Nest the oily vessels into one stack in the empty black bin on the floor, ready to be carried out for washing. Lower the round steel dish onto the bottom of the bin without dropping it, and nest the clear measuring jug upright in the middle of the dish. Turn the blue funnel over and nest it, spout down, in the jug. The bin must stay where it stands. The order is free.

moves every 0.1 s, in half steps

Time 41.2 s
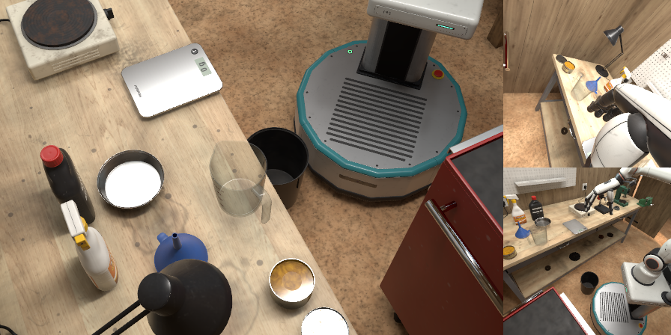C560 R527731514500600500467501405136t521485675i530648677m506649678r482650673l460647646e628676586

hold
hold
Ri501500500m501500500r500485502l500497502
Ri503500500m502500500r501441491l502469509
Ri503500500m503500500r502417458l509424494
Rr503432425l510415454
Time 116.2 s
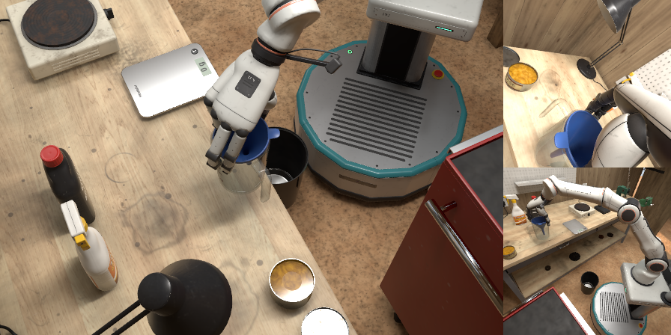C560 R497763422488599509442501418111t522503677i534635678m509635678r486561579l469560572e579704529

R523432594499540498500
R524442608501546497500
R525458617503550497500
R525482621504554499500
R525504621504556499500
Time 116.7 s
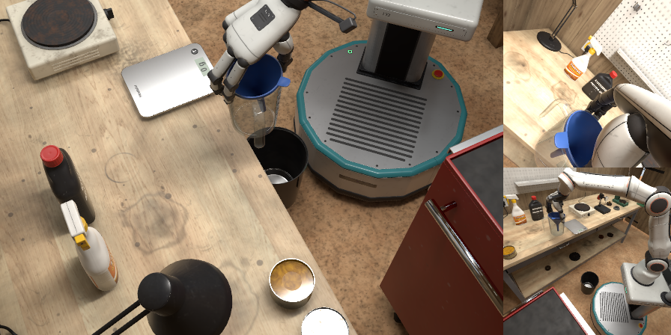C560 R504753452494599511412500453111t522503677i534635678m509635678r486561579l469560572e592687547

R524532617506554498500
R520552612506552498500
R517570607506550498500
R516578599506546498500
R516590592506542498500
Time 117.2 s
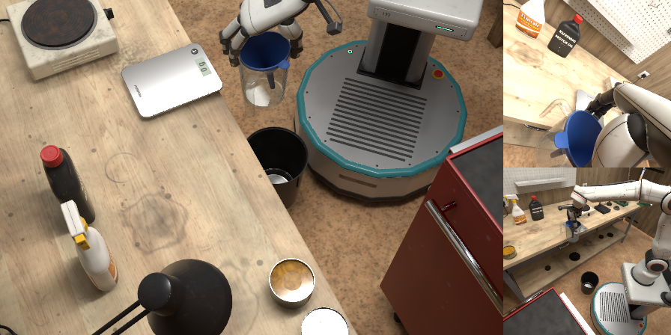C560 R509770480501599513400502497111t522503677i534635678m509635678r486561579l469560572e600681559

R516598586506538498500
R515602578504536500500
R513604574504534500500
R510610571504532500500
R508610565503530501500
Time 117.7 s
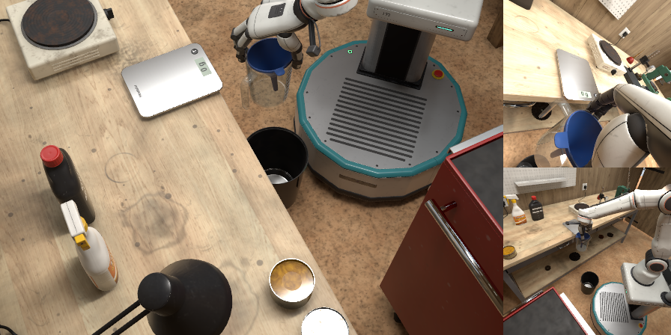C560 R513798500505599514404501528111t522503677i534635678m509635678r486561579l469560572e598681558

R510608560502528499500
R510610560502528499500
R510612558503526501500
R509612557501524502500
R507612553501524502500
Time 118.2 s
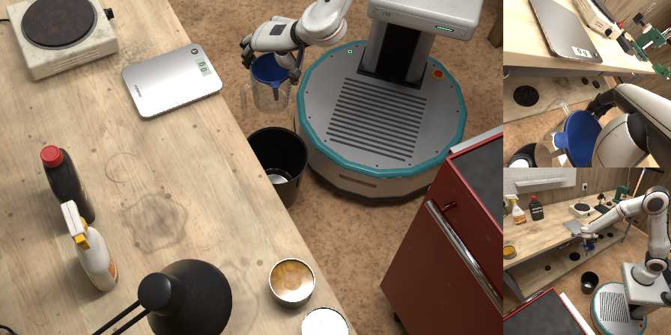C560 R515829515509599513414501551111t522503677i534635678m509635678r486561579l469560572e588688548

R505614552501524502500
R503614546501522502500
R505616545501522502500
R509614546501520502500
R514612548501520502500
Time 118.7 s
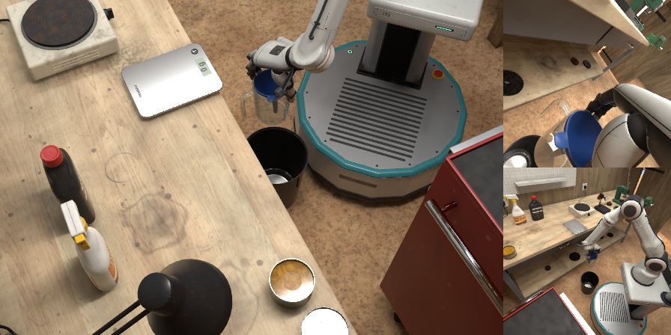C560 R517861528511599512427500568111t522503677i534635678m509635678r486561579l469560572e572703536

R519604550500518500500
R521590548498516501500
R519568538498512501500
R517548528500510500500
R509522514
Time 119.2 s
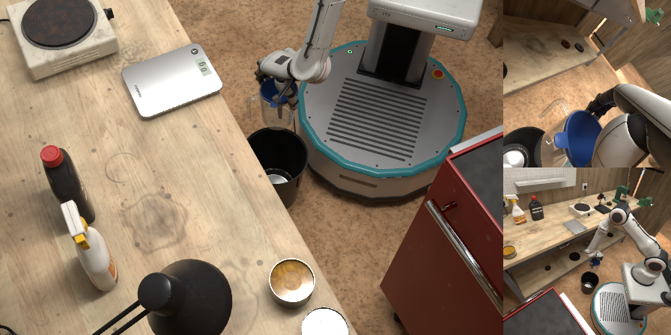C560 R522882538513599510436500577111t522503677i534635678m509635678r486561579l469560572e562718530

hold
R500496500
hold
hold
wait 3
R500498500
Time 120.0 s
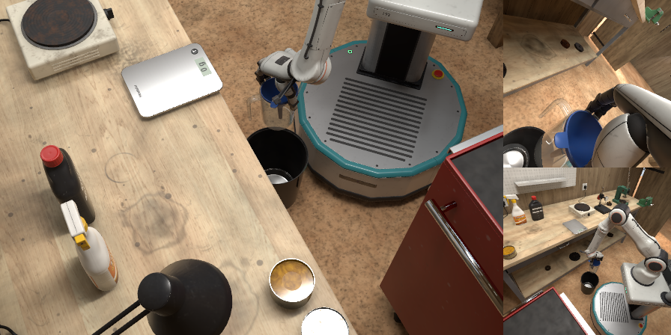C560 R522882538512599510436500577111t522503677i534635678m509635678r486561579l469560572e561719530

R500506500e502508499
R500518500e502520499
R503532501e502534499
R503542501e499542498
R501548502e497548497
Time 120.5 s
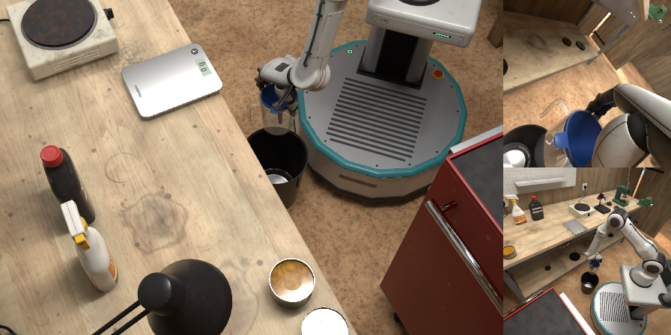C560 R522890538512599510436500577111t522503677i534635678m509635678r486561579l469560572e561726529

R500546500e497546497
R501538502e500540500
R501534502e503538501
R501538502e502542499
R503540501e500542500
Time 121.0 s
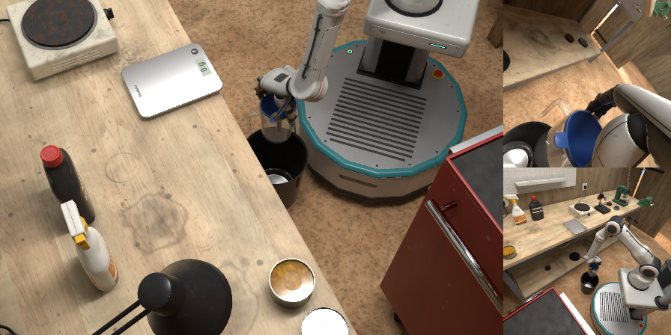C560 R522902538512599510436500577111t522503677i534635678m509635678r486561579l469560572e561738529

R502538499e502540499
R500538500e502540499
R500538500e500540500
R501536502e500538500
R501534502e503536501
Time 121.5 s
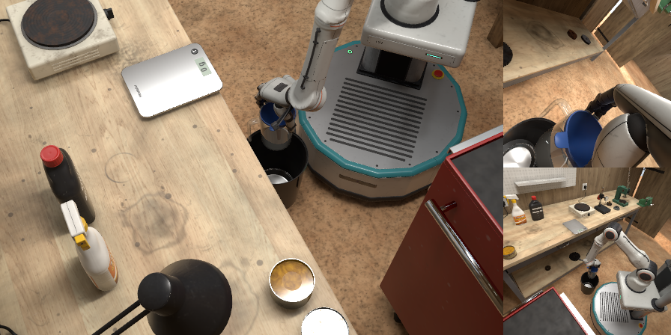C560 R522913538512599510436500577111t522503677i534635678m509635678r486561579l469560572e561749529

R501530502e504532505
R502518499e506522504
hold
R500498500
hold
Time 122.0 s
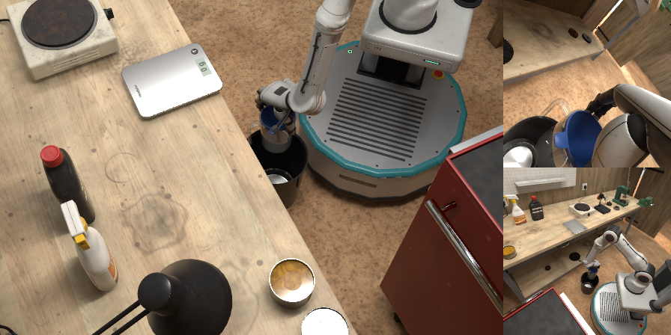C560 R522916538512599510436500577111t522503677i534635678m509635678r486561579l469560572e561753530

hold
hold
R500524500
R502552499
R502574499
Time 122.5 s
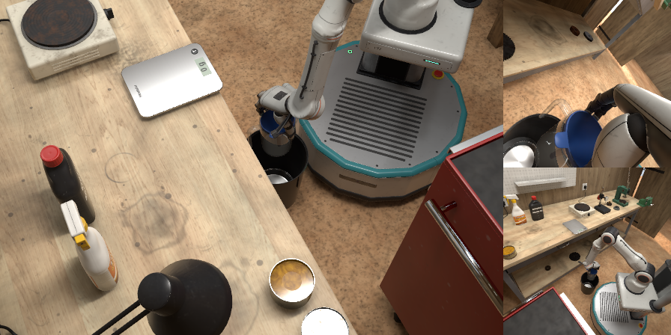C560 R522924537513599510436500577111t522503677i534635678m509635678r486561579l469560572e559758528

R500582496
R495588493
R492588490
R490590491
R493590492
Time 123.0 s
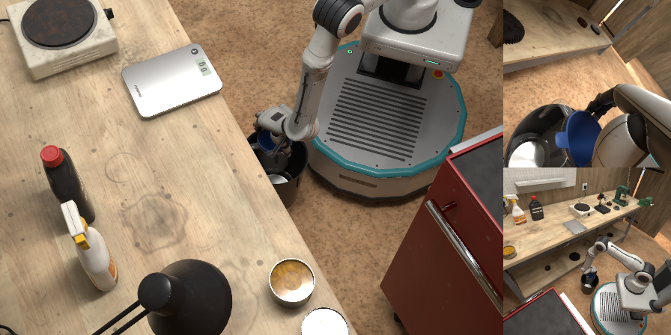C560 R520949535513599511436500577111t522503677i534635678m509635678r486561579l469560572e553782522

R497590497
R500590500
R503590503
R507590506
R510588509
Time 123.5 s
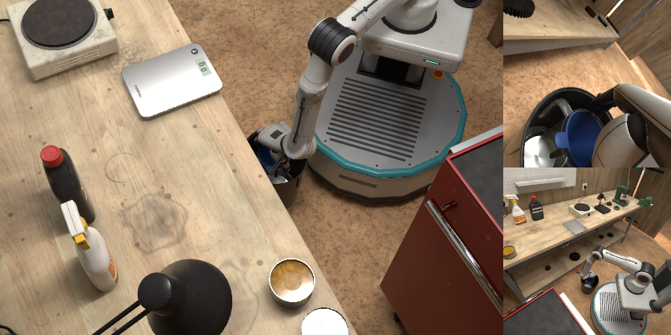C560 R521975536513599511436500577111t522503677i534635678m509635678r486561579l469560572e552807520

R511582511
R508574510
R504564505
R503556501
R503550501
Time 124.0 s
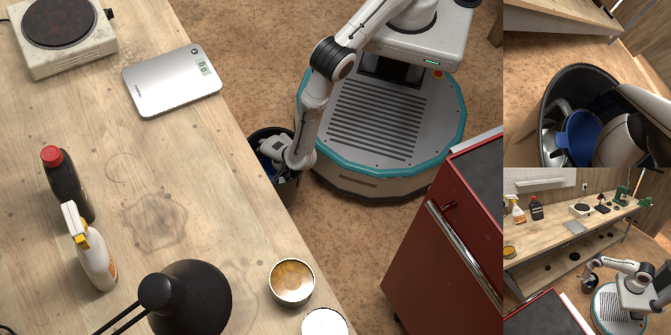C560 R522994537513599510436500577111t522503677i534635678m509635678r486561579l469560572e555827523

R501538502
R500526500
R499516498
R500510500
R500504500
